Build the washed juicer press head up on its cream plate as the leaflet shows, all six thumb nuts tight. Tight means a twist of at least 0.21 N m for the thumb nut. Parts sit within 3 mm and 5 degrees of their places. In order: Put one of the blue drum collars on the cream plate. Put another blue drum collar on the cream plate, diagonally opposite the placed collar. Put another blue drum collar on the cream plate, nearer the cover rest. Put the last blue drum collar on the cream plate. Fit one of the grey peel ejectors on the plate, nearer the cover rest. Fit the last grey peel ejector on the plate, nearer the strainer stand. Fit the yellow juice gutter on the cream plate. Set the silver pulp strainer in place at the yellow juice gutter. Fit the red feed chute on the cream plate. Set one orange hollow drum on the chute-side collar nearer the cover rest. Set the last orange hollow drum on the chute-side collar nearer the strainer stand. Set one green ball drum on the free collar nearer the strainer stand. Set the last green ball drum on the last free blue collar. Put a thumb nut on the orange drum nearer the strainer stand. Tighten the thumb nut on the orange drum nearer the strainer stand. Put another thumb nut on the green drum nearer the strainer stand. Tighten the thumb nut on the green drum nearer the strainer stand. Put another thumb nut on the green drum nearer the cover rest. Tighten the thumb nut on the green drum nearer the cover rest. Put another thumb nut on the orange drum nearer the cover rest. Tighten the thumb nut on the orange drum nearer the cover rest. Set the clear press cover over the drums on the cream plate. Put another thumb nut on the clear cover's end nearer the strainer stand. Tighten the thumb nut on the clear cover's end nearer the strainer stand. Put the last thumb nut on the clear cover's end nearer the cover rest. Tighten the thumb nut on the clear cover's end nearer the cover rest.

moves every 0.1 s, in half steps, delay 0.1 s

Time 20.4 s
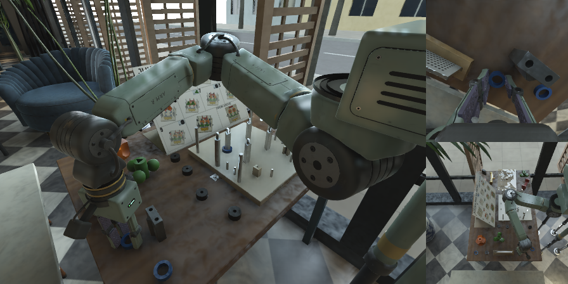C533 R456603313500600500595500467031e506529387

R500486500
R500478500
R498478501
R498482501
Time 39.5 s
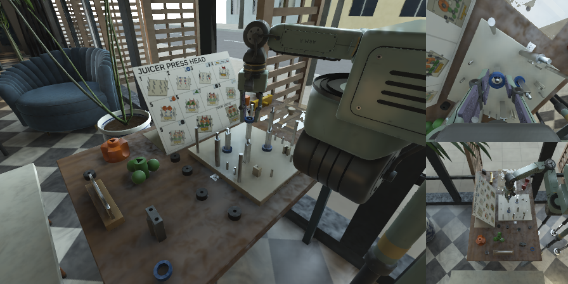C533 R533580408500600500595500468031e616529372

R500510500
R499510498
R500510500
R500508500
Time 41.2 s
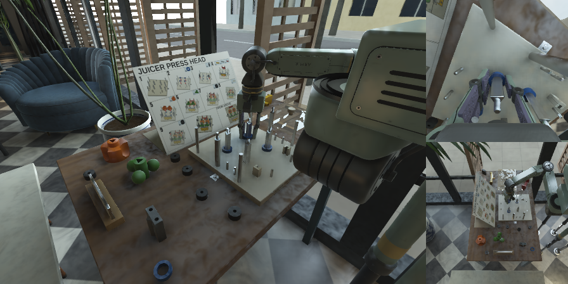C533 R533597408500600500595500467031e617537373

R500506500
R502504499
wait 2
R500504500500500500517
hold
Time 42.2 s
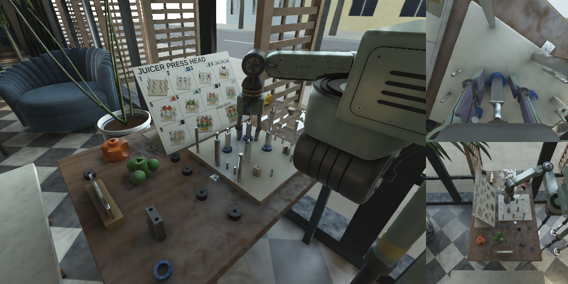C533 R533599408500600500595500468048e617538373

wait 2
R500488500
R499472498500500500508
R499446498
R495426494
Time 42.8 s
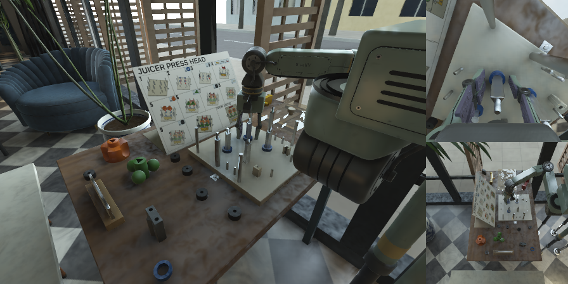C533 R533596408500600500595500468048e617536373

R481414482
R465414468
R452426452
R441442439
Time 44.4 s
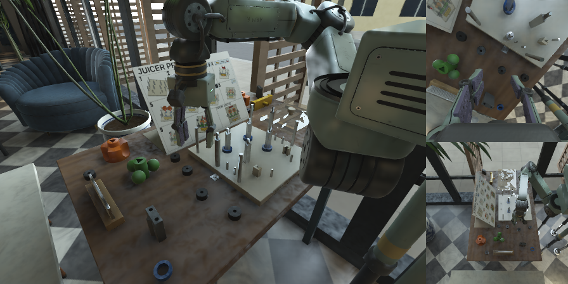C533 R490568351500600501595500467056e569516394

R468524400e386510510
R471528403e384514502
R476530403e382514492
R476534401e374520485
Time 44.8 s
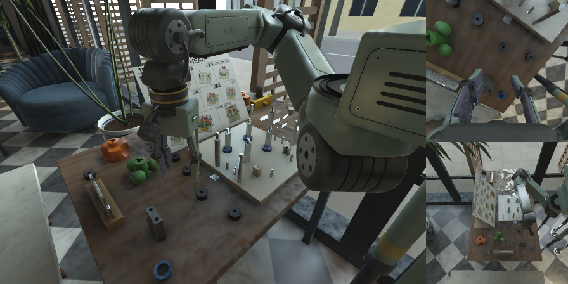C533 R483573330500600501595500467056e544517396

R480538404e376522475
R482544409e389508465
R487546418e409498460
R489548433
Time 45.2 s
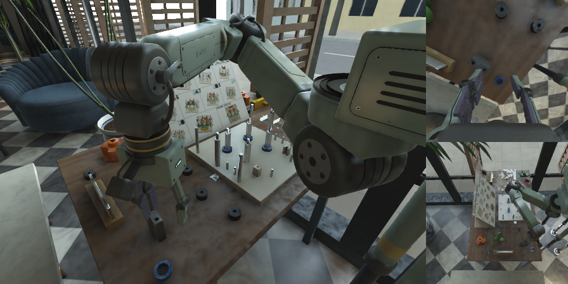C533 R479581309501600501595500467056e518520390

R492550459
R494550478
R498542492
R500530500
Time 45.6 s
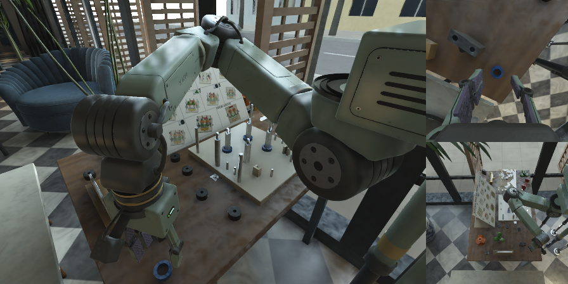C533 R477592298500600501595500467056e505521383

R500520500
R498510501
R500504500
R501504502
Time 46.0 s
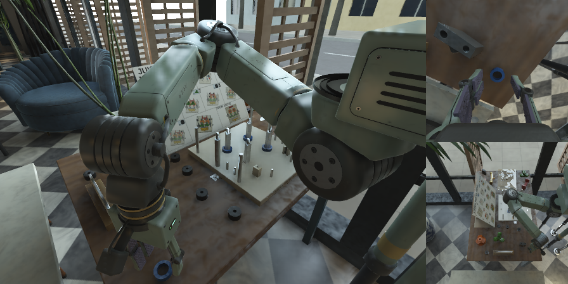C533 R477597298500600500595500467056e504522383

hold
R500500500
hold
hold
R500506500500500500492
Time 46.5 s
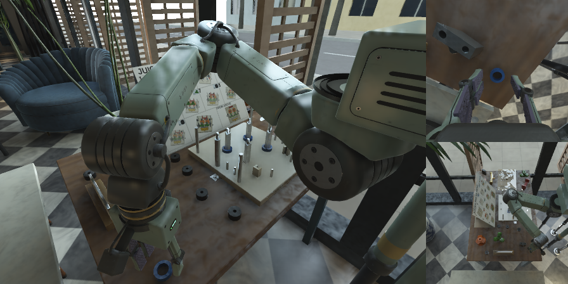C533 R477598298500600500595500467056e504523384

R500514500
R499522498
R501524497
R502518499
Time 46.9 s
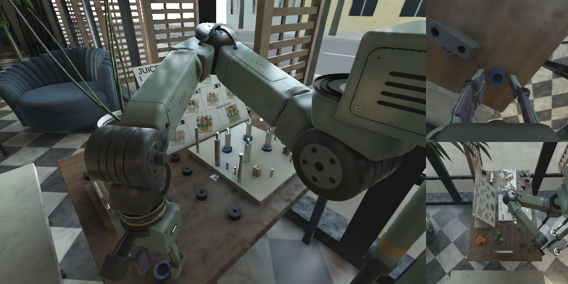C533 R477601298500600500595500468048e503524383

R501510502
hold
R500502500
hold
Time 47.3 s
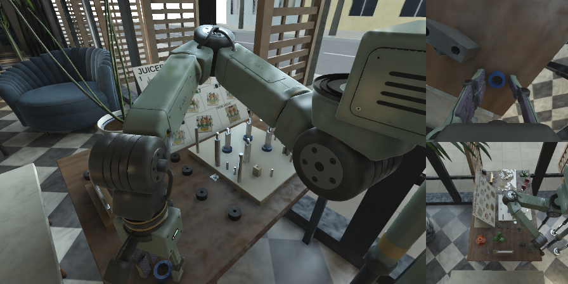C533 R477603298500600500595500468048e502525383

hold
R498500501500500500475
hold
R500500500
hold
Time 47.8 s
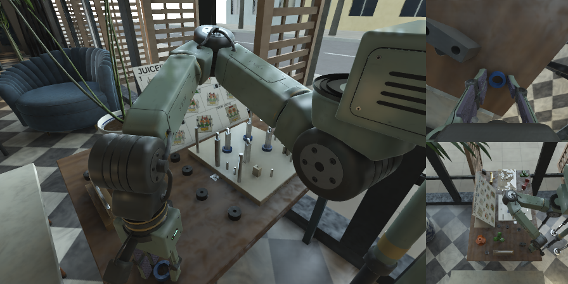C533 R477603298500600500595500468037e502525383

hold
hold
hold
hold
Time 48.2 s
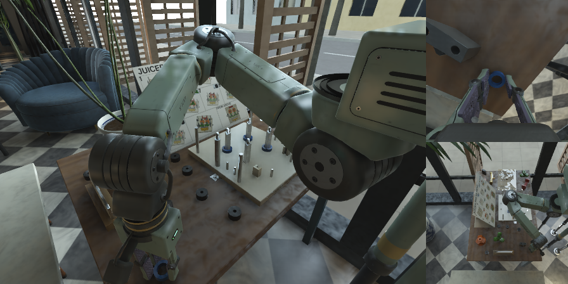C533 R477603298500600500595500468031e502525383

hold
R500496500
R500490500
R500482500
R500476500
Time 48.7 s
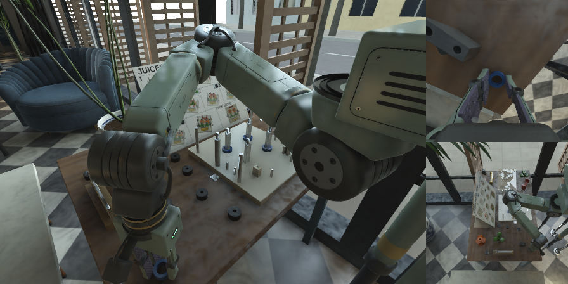C533 R477602298500600500595500468031e502524383

R500478500
R500486500
R500494500
hold
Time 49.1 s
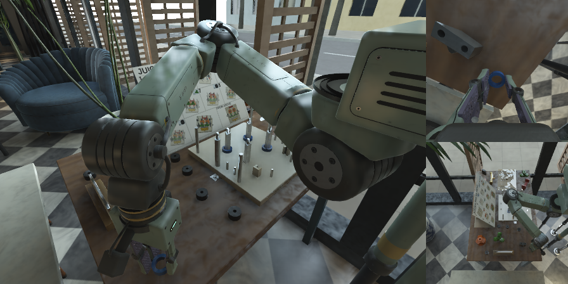C533 R477598298500600500595500467031e504523383

hold
R500488500
R501472502
R502450514
R504436533
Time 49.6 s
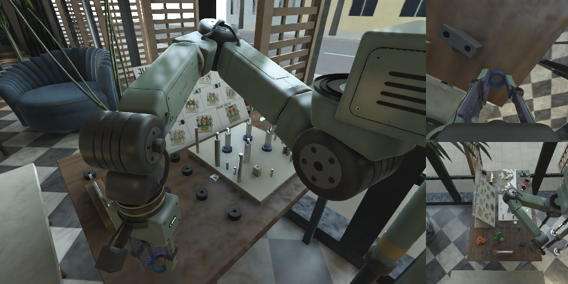C533 R477595298500600500595500468031e505521384

R507432558
R510438579
R513448591
R516458596
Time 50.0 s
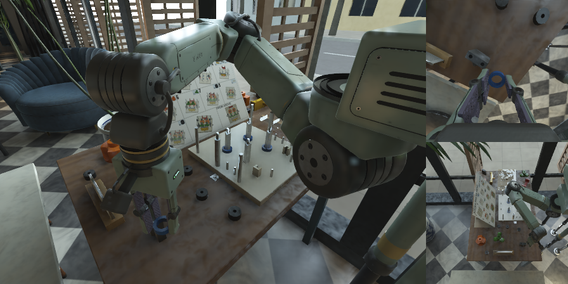C533 R479581310499600500595500468031e520519391

R521464598
R524468599
R530470599
R537474600e613508506
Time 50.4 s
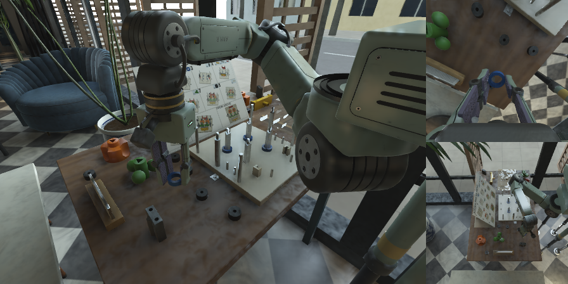C533 R483572331499600499595500468031e542525398

R542478597e627482490
R548480595e626484482
R556482593e622490473
R561486591e618492464
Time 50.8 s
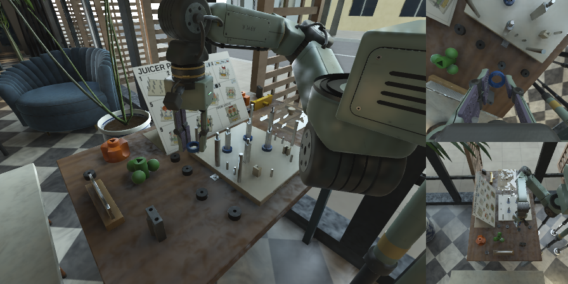C533 R492567352500600500595500468031e568525397

R565490585500502500500e614486452
R567494579e605496452
R570500576e593498449
R572506575e584504448
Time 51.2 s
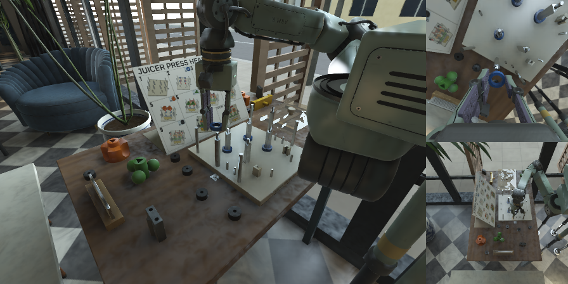C533 R506565370499600499594501467031e593524388

R561514562e567496449
R548522546e550498460
R527526525e528504479
R510524508
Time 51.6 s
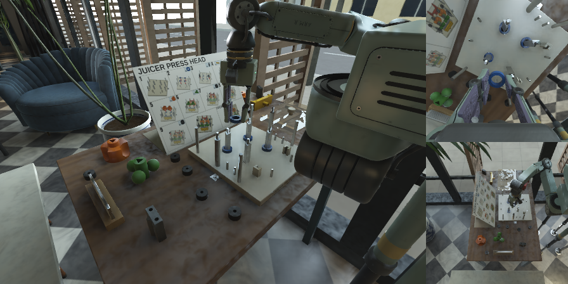C533 R519567384499600499594501467031e608524377

R503516503
R500506500
hold
hold
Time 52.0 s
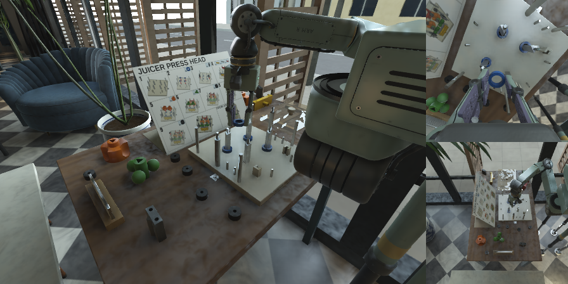C533 R521571385500600500594500467031e610526377

B498500500
B490502500
B478504500
B469506500
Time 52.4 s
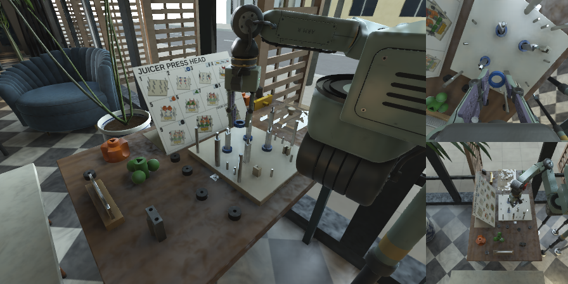C533 R522571383500600499594500467031e611526375

B471506500
B483503500
hold
hold
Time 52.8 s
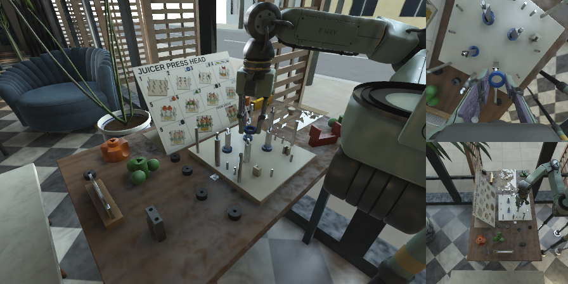C533 R528571373499600500594501467031e616526365

hold
hold
hold
hold
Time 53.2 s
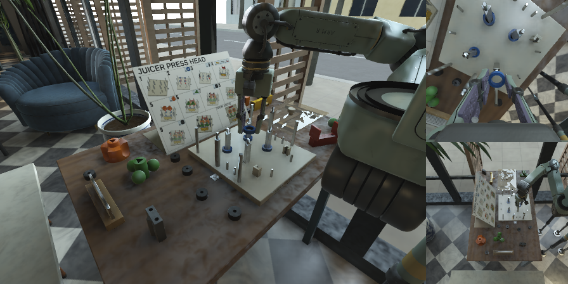C533 R527571374499600500594500467031e616526366

R500502500
R500506500
R500520500
R500534500
R500534500
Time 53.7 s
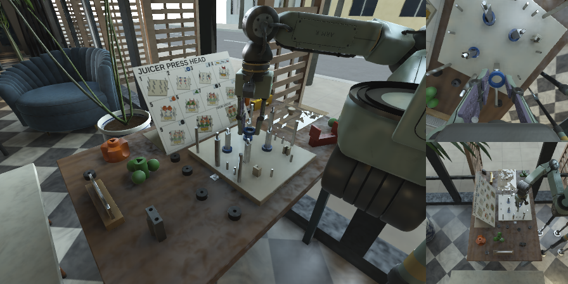C533 R527573374499600500594500467031e616527366

R500524500502498499500
R500516500
R500510500500500500500
R500506500
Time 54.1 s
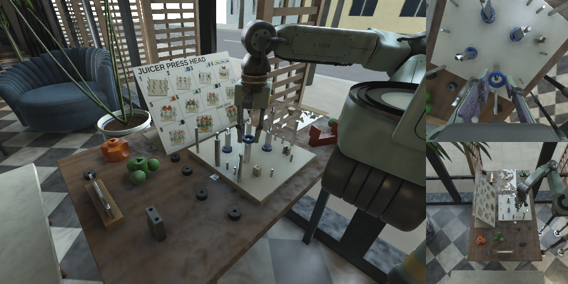C533 R527579374500600500595500468031e617529367

R500504500
hold
R500502500
hold
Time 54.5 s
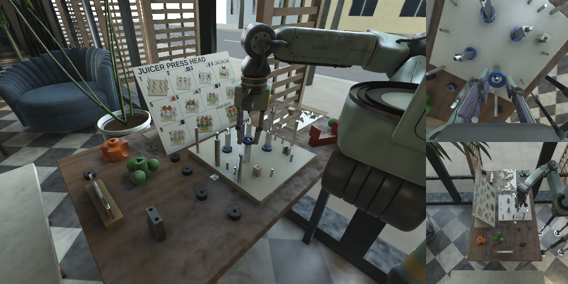C533 R527580374500600500594500467031e617530367

hold
hold
R500504500
R500508500
R500510500
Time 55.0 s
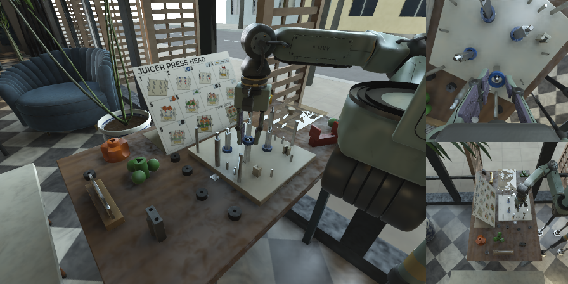C533 R527580374500600500594500467031e617530367

R500510500
R500510500
R500510500
hold
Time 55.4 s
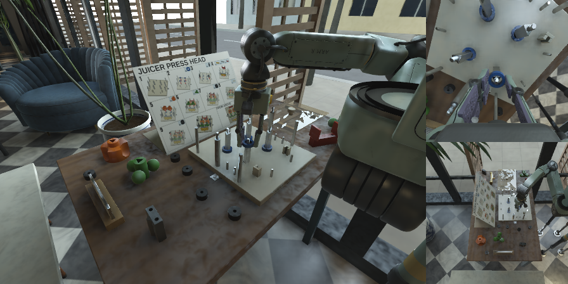C533 R527582374500600500594500467031e617531367

R500502500
hold
hold
R500508500
R500518500
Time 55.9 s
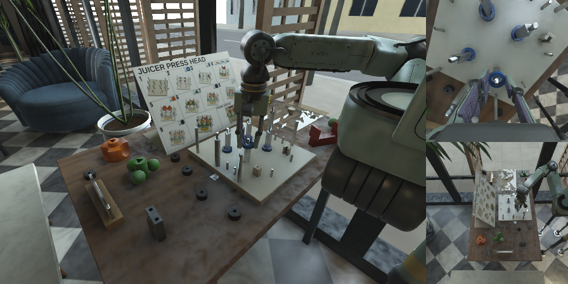C533 R527583374500600500594500467031e617531367

R500532500
R500544500
R500548500
R500544500
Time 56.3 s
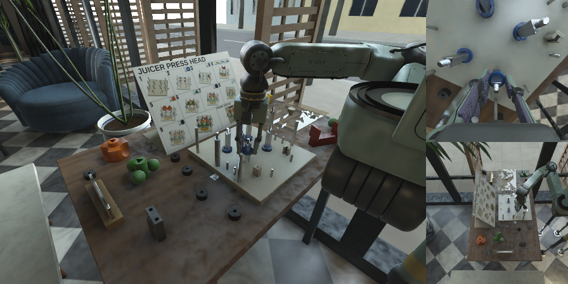C533 R527590374500600500594500467031e617535368

R500534500
R500524500
R500514500
R500508500
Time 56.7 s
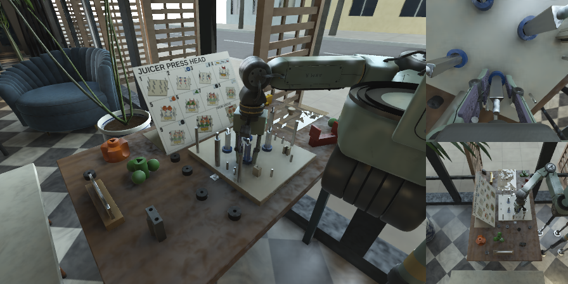C533 R527598374500600500594500467031e617538368

hold
hold
R500504500500500500517
hold
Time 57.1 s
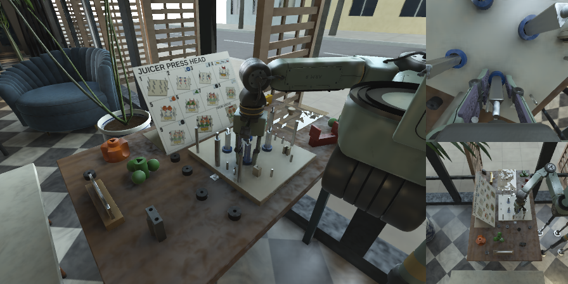C533 R527598374500600500594500467031e617538368

hold
hold
hold
hold
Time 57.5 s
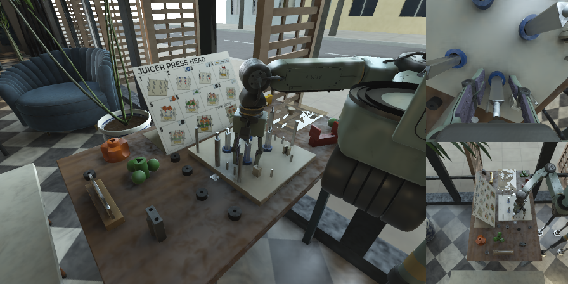C533 R527599374500600500595500467048e617539368

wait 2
R500488500
R500472500
R499442498500502500500
R496420495500506500500
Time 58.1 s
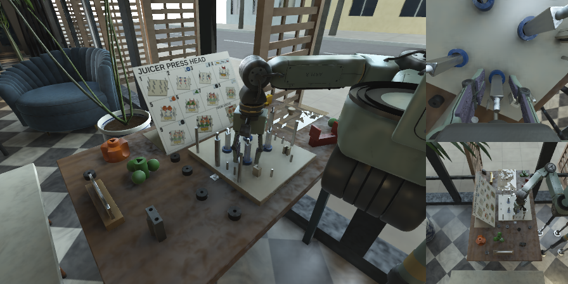C533 R527596374500600500595500467048e617537368

R480410481500522500500
R462416465500540500500
R445434448499558498500
R432450434497572499500e429432524
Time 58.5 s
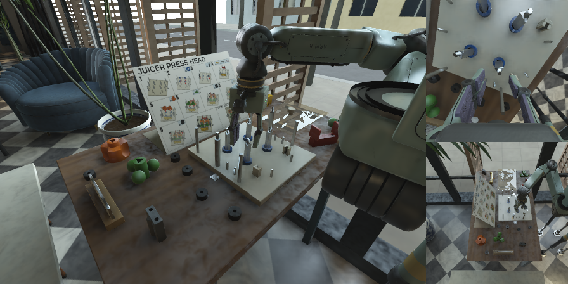C533 R523578370500600501588501453048e613526368

R429472431498576501500e419472539
R429484431500578500500e409496551
R428494430500578500500e400500550
R428502430499578503500e397496539
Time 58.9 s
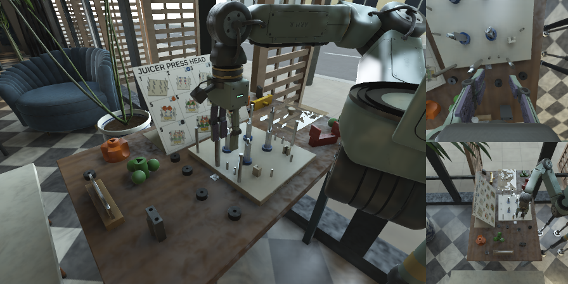C533 R508570356501600500549500413048e595516376

R429508431499578503500e391508537
R429512431498580501500e384512531
R428516430498580501500e382508521
R430520433501576502500e384508511
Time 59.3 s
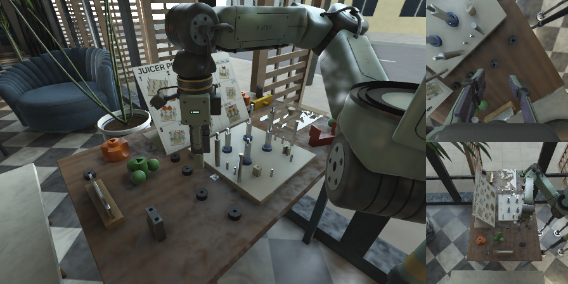C533 R492571341500600500492500400048e571517384

R432524434501574502500e387512503
R436528437499572503500e395516497
R445530446499562503500e409520493
R454530457499550503500e429508489
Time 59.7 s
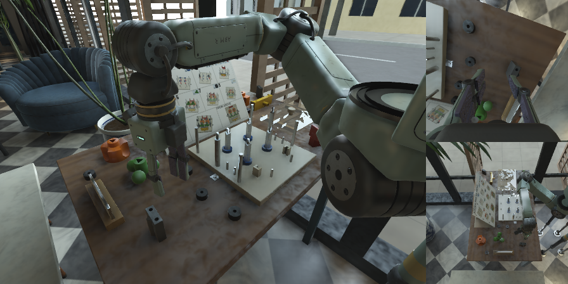C533 R477577326500600500440500420048e546518385

R468530468500536500500
R481526482500522500500
R492520493499512503500
R497514497499504503500
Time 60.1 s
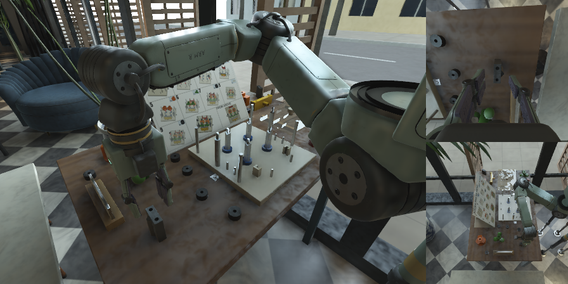C533 R470583319501600500420501440048e533519383

R500508500
hold
hold
hold
R500506500500500500492
